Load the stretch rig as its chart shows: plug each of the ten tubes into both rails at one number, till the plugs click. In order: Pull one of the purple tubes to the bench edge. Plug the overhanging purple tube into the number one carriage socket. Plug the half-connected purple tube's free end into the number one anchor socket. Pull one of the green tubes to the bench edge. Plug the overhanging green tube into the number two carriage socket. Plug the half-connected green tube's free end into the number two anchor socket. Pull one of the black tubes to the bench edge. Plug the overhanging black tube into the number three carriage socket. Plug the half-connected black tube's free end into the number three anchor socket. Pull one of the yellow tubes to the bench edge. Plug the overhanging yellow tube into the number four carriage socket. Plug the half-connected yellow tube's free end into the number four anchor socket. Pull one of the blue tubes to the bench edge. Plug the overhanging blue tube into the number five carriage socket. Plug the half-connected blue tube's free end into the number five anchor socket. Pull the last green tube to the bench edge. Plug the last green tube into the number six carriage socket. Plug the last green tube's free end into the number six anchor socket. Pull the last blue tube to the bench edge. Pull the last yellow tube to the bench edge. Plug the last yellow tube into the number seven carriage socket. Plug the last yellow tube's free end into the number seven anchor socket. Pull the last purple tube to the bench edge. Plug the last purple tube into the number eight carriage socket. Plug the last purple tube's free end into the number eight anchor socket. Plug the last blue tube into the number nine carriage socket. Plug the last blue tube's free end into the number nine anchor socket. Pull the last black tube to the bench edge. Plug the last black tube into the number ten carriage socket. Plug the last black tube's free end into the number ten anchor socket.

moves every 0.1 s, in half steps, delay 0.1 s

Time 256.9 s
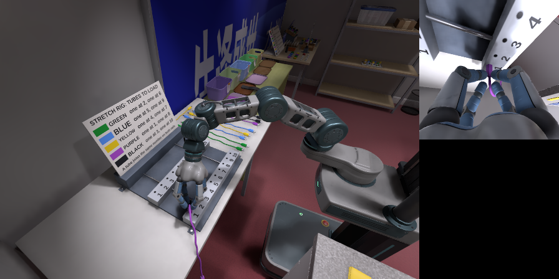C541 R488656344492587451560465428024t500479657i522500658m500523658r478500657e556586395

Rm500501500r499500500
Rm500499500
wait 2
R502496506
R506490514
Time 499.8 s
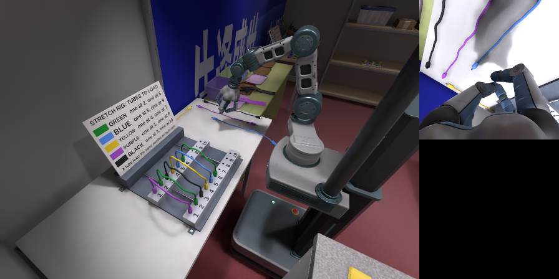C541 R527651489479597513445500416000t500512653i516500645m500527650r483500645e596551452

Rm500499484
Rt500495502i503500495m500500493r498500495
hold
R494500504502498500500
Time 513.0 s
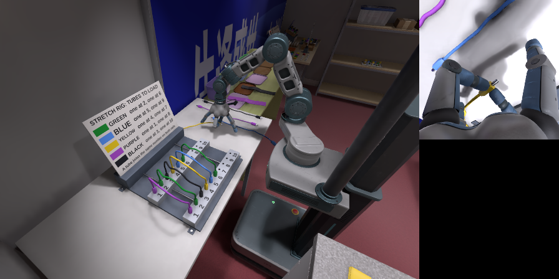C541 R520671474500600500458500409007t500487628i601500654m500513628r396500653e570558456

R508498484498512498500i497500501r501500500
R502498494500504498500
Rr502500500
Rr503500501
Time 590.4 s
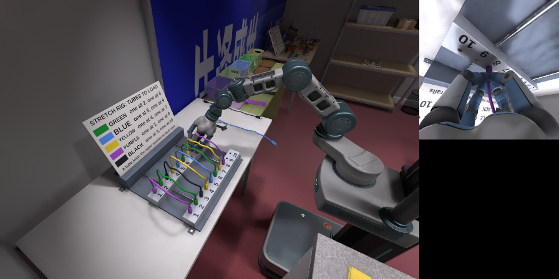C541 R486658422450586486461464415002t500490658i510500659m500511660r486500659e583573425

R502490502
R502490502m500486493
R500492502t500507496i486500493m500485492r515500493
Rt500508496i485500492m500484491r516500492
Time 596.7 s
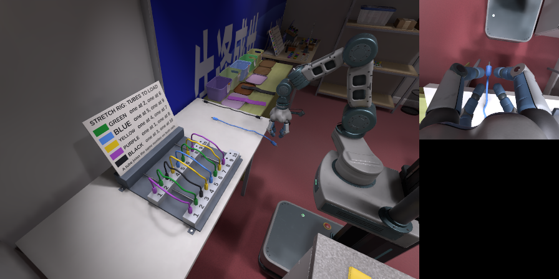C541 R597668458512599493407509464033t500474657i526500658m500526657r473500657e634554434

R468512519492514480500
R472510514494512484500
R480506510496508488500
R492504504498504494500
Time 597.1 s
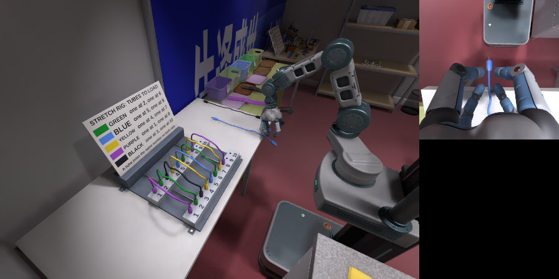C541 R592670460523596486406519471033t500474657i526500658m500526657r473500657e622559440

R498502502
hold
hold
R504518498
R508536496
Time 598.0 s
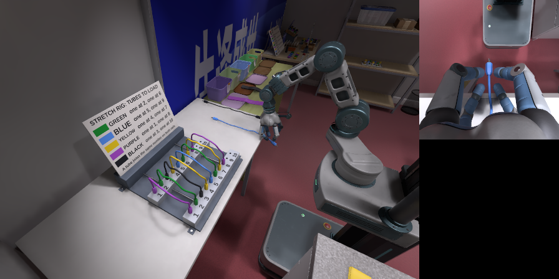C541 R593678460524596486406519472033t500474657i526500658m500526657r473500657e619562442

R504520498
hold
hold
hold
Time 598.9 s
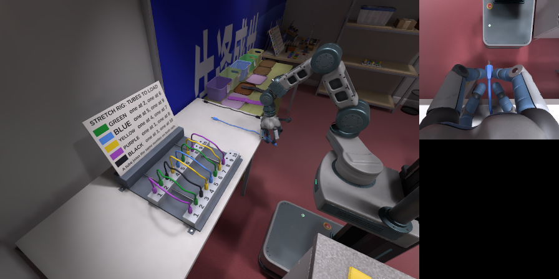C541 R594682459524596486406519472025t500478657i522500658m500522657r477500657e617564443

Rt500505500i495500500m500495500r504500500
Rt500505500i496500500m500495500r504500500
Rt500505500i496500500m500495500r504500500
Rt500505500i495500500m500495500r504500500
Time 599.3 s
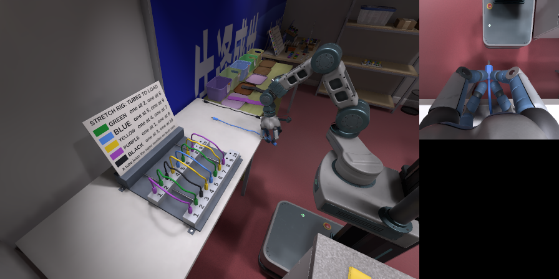C541 R594682459524596486406519472012t500485657i515500657m500516658r482500657e617564443

Rt500505500m500494500r504500500
Rt500501500i495500500m500494499r505500500
Rt500499500i495500500m500493499r506500500
Ri494500499m500497498r507500499
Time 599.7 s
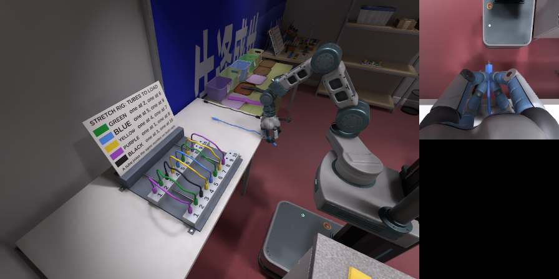C541 R594682459524596486406519472007t500488658i511500658m500514659r484500658e617564443

Ri493500499r503500499
Ri492500499
hold
Rt500505497i491500495m500490495r510500495
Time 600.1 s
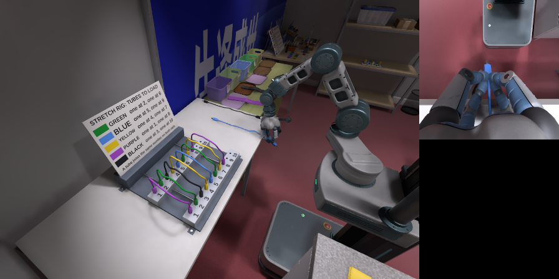C541 R594682459524596486406519472009t500486658i509500660m500515659r484500659e617564443

Rt500507496i490500493m500487494r513500494
Rt500506500i495500498m500492499r503500499
Ri496500499m500497499
Rt500505500i496500498
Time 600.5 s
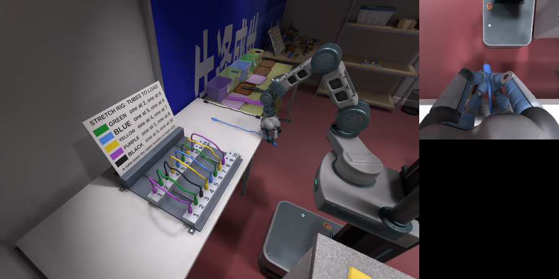C541 R594682459524596486406519472007t500488658i509500659m500514659r484500659e617564443

Rt500509498
Rt500508496i488500494m500489495r510500495
Rt500509495i485500493m500486493r513500494
R502494498t500509495m500486494
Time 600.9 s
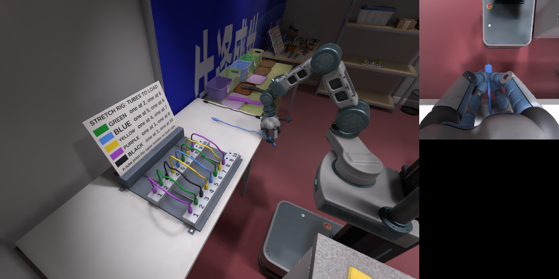C541 R594682459524596486406519472005t500490660i509500660m500513659r484500659e617564443

R504484498
R506466496
R508448496
R512424494502496504500
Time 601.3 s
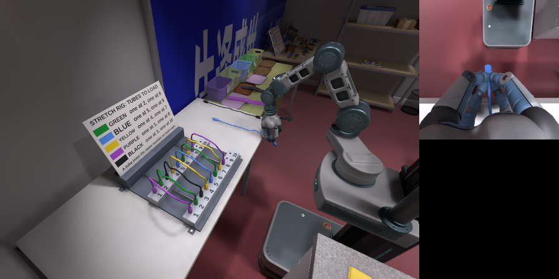C541 R595677459524596486406519472004t500490659i509500660m500513660r485500659e621560440

R518402492504488512500
R522380488506482520500
R524364488508476526500
R524354488513472530500
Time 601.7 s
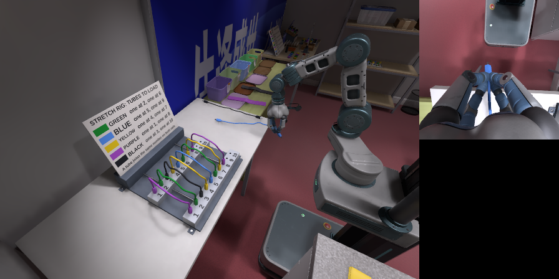C541 R598659457516598491407512466004t500490659i509500660m500513660r485500659e636552432

R526352486515470530500
R524358484514466526500
R520366484514462524500
R514386480514456520500e583508461
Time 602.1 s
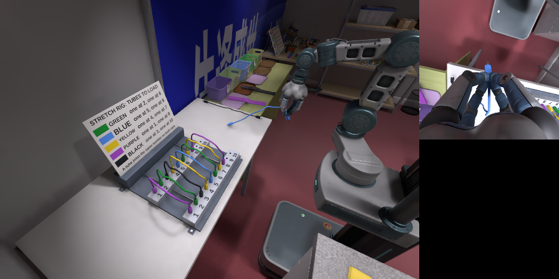C541 R603629454496600503415498447004t500490659i509500660m500513660r485500659e665547415

R510408474514450514500
R503438468514440506500
R493464464514432500500
R489482460514426494500
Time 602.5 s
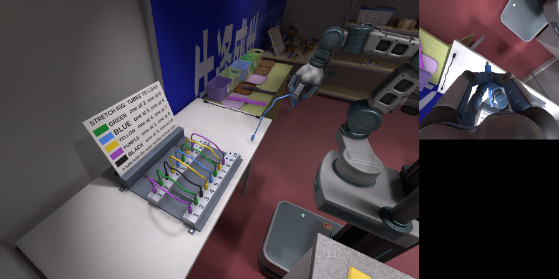C541 R605609449483598510440497420005t500490659i509500660m500513660r485500659e679549409

R489490458514424492500
R487498456514424492500
R483506452514426492500
R477520446512430492500
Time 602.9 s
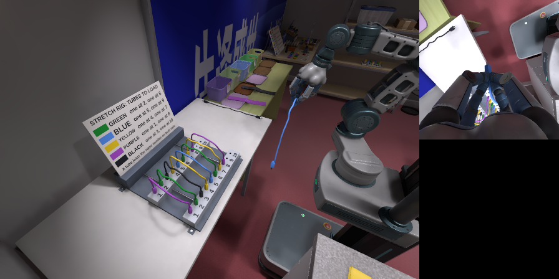C541 R603606441482598510490508401005t500490659i509500660m500513660r485500659e682551413

R467536441508434492500
R457556433506438492500
R449574425504440492500
R443584421502444494500
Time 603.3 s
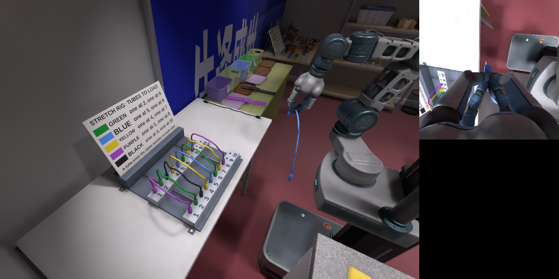C541 R596614429483598509538515409005t500490659i509500660m500513660r485500659e678551420

R439590419500446494500
R435588425496452496500
R429580431490460496500
R419566445482472494500
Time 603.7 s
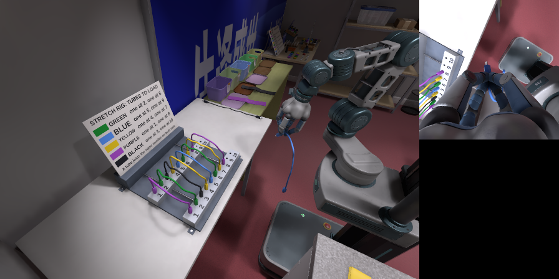C541 R584632413486599504571513430005t500490659i509500660m500513660r485500659e661548421

R407552460474486490500
R396538476468502491500
R388526492464512491500e366530516
R384514508462520493500
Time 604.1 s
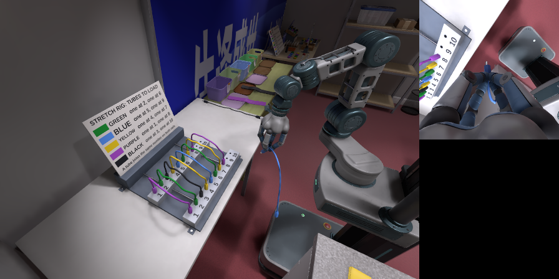C541 R562644402494599484579495438005t500490659i509500660m500513660r485500659e627550419

R380506526460526495500
R379500532460530495500
R383498538462530495500
R411510534472524496500
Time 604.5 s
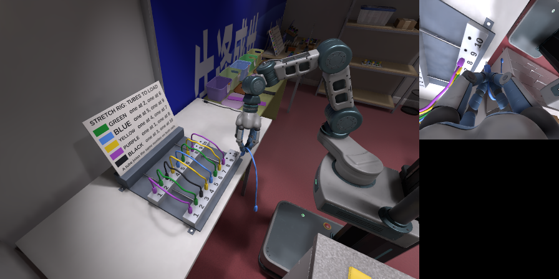C541 R538645406494591460567473430005t500490659i509500660m500513660r485500659e601560429

R448528523482514498500
R480530510492508500500
hold
R500502502
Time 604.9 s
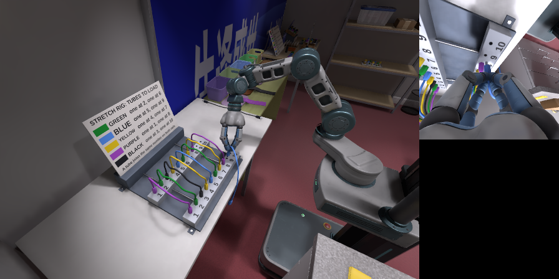C541 R528649409492587451560465428005t500490659i509500660m500513660r485500659e594566433

hold
hold
R500510508
R500518514
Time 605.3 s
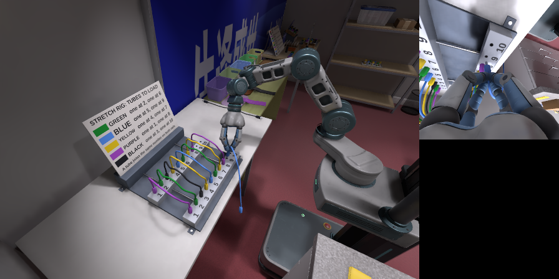C541 R528650409491587451560465428005t500490659i509500660m500513660r485500659e594566433

R500520508
R498516498
R496514496
R492512504
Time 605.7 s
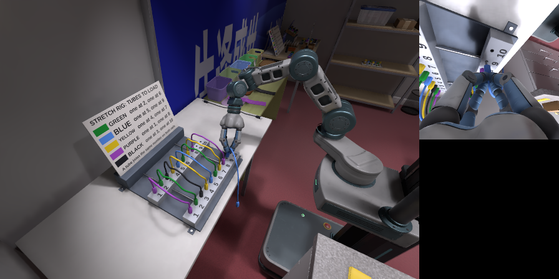C541 R528653410491587451560465428005t500490659i509500660m500513660r485500659e593567434

R492516508
R494522508
R496530506
R498532504
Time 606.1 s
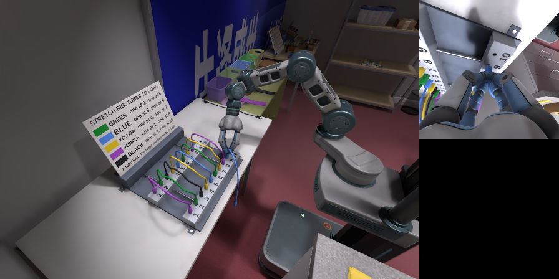C541 R527656411491587451560465428005t500490659i509500660m500513660r485500659e591569435

R500528502
R498520498
R498518498
hold
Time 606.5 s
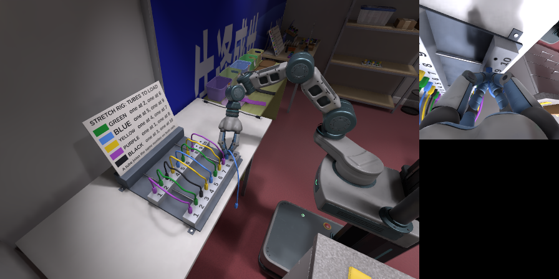C541 R527658412491586450560465428004t500490659i509500660m500513660r486500658e591570436

hold
R498500498
R498486498
R498486498
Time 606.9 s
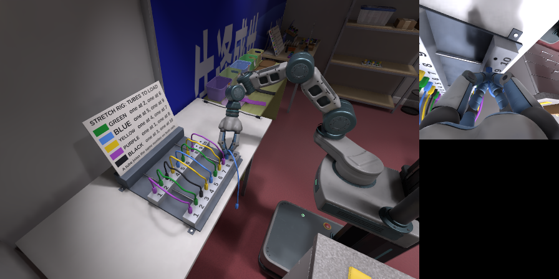C541 R527658412491586450560465428004t500490659i509500660m500513660r486500658e591570435

hold
Ri485500492m500486493
R500496502t500510495i484500491m500485492r513500494
Rt500511494i482500490m500484491r514500493
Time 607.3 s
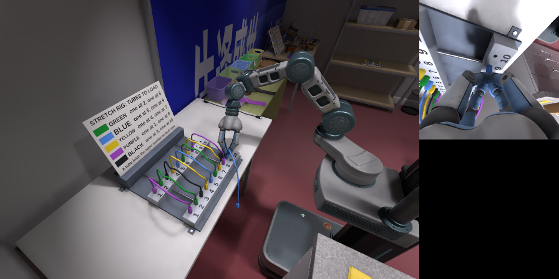C541 R526657412491587451559465428004t500490659i509500660m500513660r486500658e591569435

Rt500510495i484500491m500485492r513500494
Rt500501497i495500495m500494495r504500496
Rt500487500i510500497m500507497r493500498
Rt500485499i518500498m500513498r488500499
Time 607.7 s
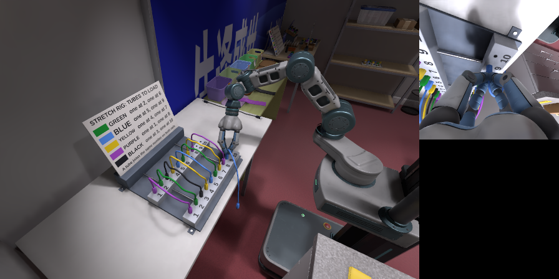C541 R526657412491587451560465428005t500489659i509500660m500513660r486500658e591569435

Ri516500499m500513498r488500499
Rt500494499m500510499r492500500
Rm500504500r497500501
Rm500500501
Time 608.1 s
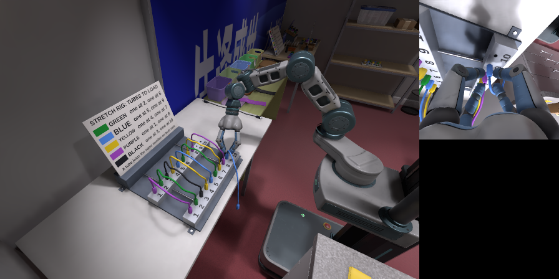C541 R526656412491587451560465428034t500474658i525500658m500527657r473500657e591569435

R500500498m500499500r501500500
Rm500499500
R500498500
R504494506
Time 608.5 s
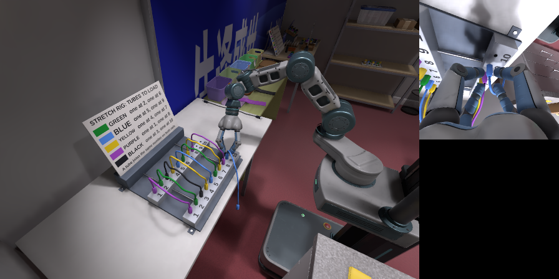C541 R526656412491587451560465428034t500474657i526500658m500527657r474500658e591569435

R506488516
R510480528
R515476534
R525476530500504500500
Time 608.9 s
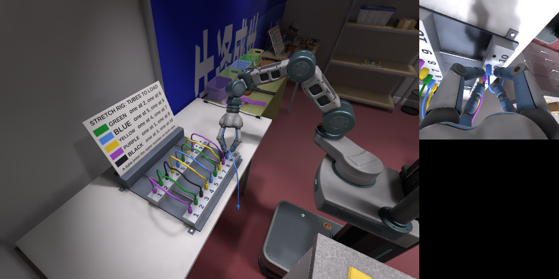C541 R528653416491587451560465428034t500474657i526500658m500527657r474500657e593568437

R540484515500510500500
R564498491498520500500
R587514468498530500500
R603524452498538500500
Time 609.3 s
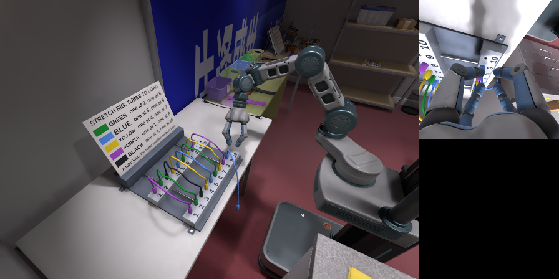C541 R536651418487586451554465423034t500474657i526500658m500527657r474500657e602563437

R603532444498542500500
R591540440498544502500
R573548439496544502500
R551556437496544502500
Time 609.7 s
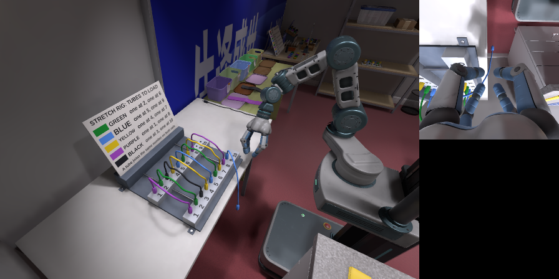C541 R557659405470585457526464411034t500474657i526500658m500526657r474500657e626553427

R531564439496544504500e505508468
R513566440494544504500
R507560448494538506500
R499544462496526504500e483530464
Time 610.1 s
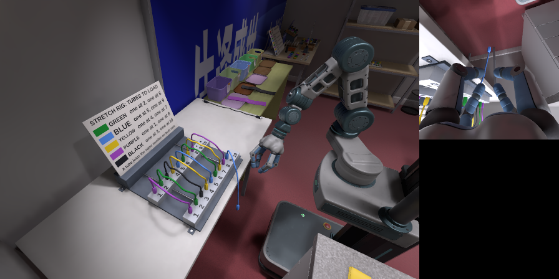C541 R563671393455582465498460408034t500474657i526500658m500526657r474500657e622555420

R500526476496516504500e502526476
R504508490e510512488
Re500502498
R496502498
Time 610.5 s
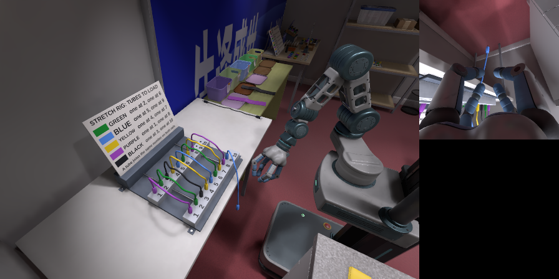C541 R563676389450581468490458410034t500474657i526500658m500526657r474500657e623558417

hold
hold
R498508498502506498500
R494520492502514498500e490514476
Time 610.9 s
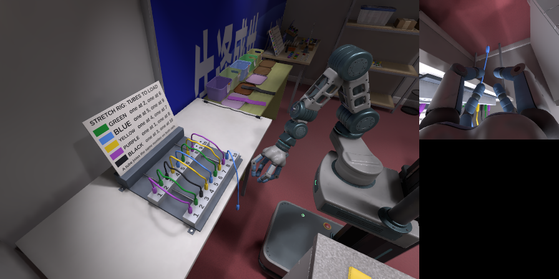C541 R562676389450581468490458410034t500474657i526500658m500526657r474500657e622558417

R490536482502524498500e481522456
R486548478502534500500
R480556474502540500500
R479560470502544502500
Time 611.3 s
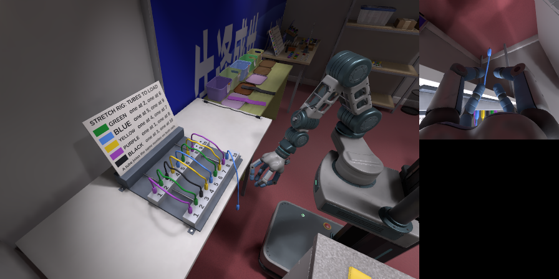C541 R560683386447582477475459412034t500474657i526500658m500526657r474500657e618562409

R479560470500544506500e470562397
R479560470500544508500e478568396
R480558472500542510500e486572398
R484554474500540510500e488572404
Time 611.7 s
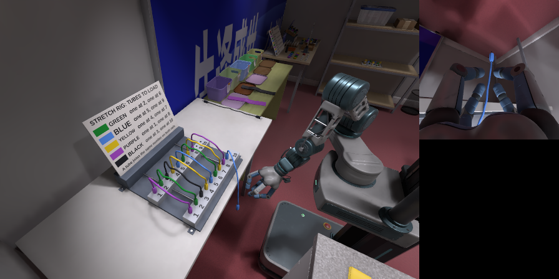C541 R555698380440580496448458426034t500474657i526500658m500526657r474500657e611578384

R486542480500530508500e487560424
R490528488500520506500e493544448
R496512494500510504500e498520474
hold
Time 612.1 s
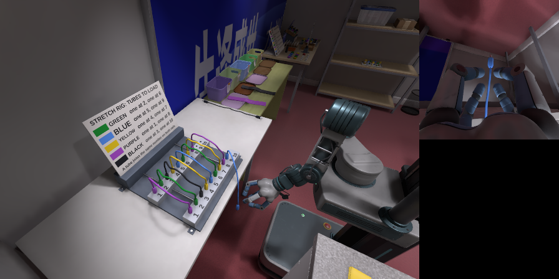C541 R552705377437577508437455437034t500474657i526500658m500526657r474500657e609587373

hold
hold
R486518498e480518490
R472534498e464534487
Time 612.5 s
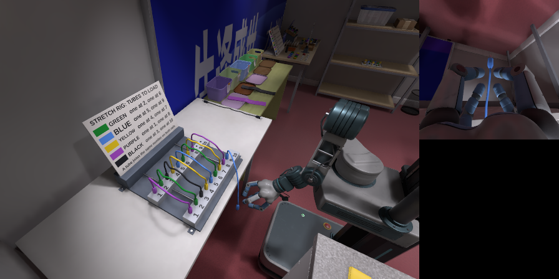C541 R552706377436577508437454437034t500474657i526500658m500526657r474500657e609587373

R466540499e456538483
R472534500e460534481
R474530502e460530481
R476528502e466526489
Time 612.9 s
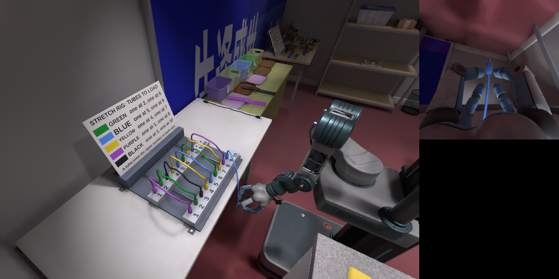C541 R545713376436577508437454437034t500474657i526500658m500526657r474500657e601594369

R486516502e480516494
Re494504498
hold
hold
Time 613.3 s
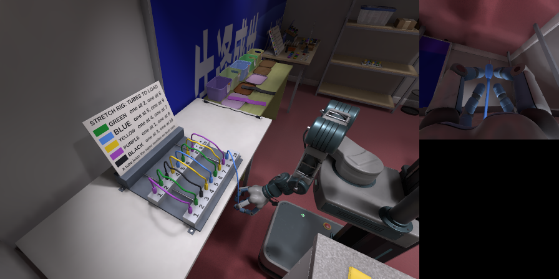C541 R543716377436577508437454437034t500474657i526500658m500526657r474500657e596598368

hold
Rt500505500i495500500m500495500r504500500
R500500500
Rt500505500i495500500m500495500r504500500
Rt500505500i495500500m500495500r505500500
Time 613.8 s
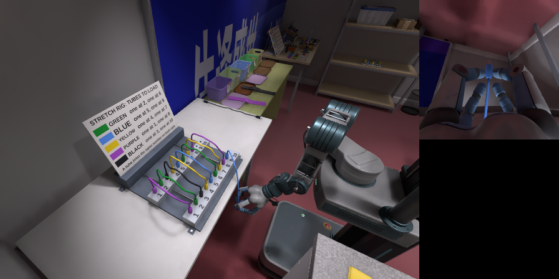C541 R543716377436577508437454437027t500477657i523500658m500523657r477500657e596598368

Rt500505500i495500500m500495500
Rt500505500i495500500m500495500r505500500
Rt500505500i494500500m500495500r505500500
Rt500505500i494500500m500495500r505500500
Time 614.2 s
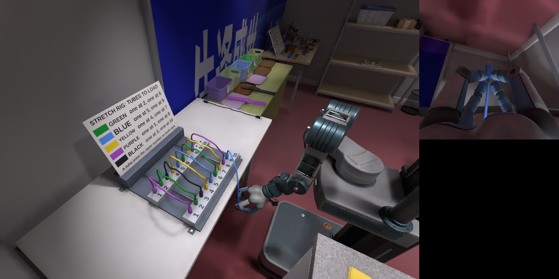C541 R543716377436577508437454437016t500483657i518500658m500518658r481500657e596598368

Rt500505500i494500500m500495500r505500500
Rt500505500i494500500m500495500r505500500
Rt500505500i494500500m500494500r506500500
Rt500500499i493500499m500492499r507500499
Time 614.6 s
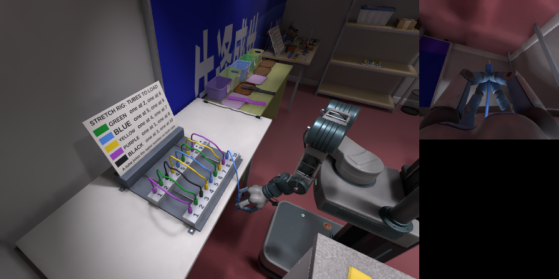C541 R543716377436577508437455437007t500489658i512500658m500514659r485500658e596598368

Rt500499499i493500499m500491498r509500498
Ri491500498m500494497r504500497
Rt500510496i486500492m500484491r516500492
Rt500517492i476500484m500473483r527500484
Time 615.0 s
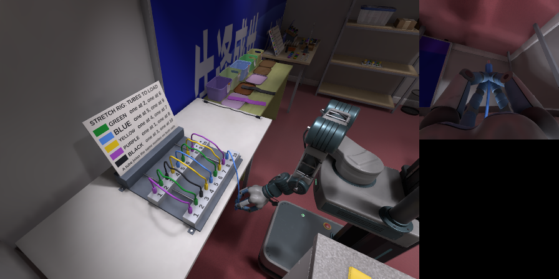C541 R543716377436577508437454437007t500488658i510500660m500514661r485500660e596598368

Rt500522487i468500475m500465475r535500476
Ri468500476m500466476
hold
hold
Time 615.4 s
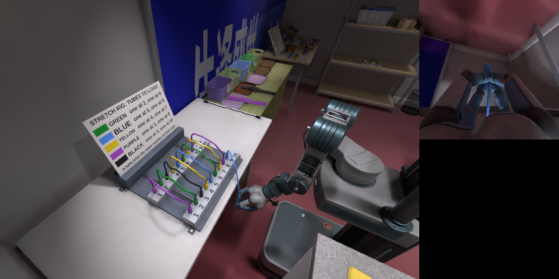C541 R543716377436577508437455437002t500491657i508500659m500512659r487500659e596598368

Rr533500477
R502498500
R510490500
R522476500
R538458497e528464482
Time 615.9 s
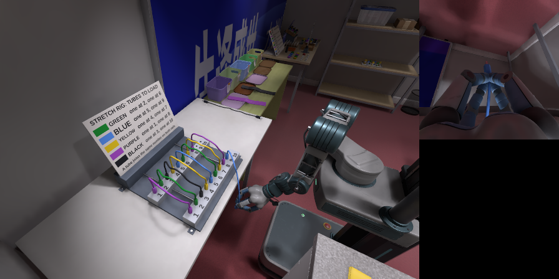C541 R544715377436577508437455437002t500491657i508500659m500512659r487500659e597597368

R550442499500498500500e534448473
R552426505500494498500e538426489
R548410519502492496500e543406533
R543396535502484492500e543378583
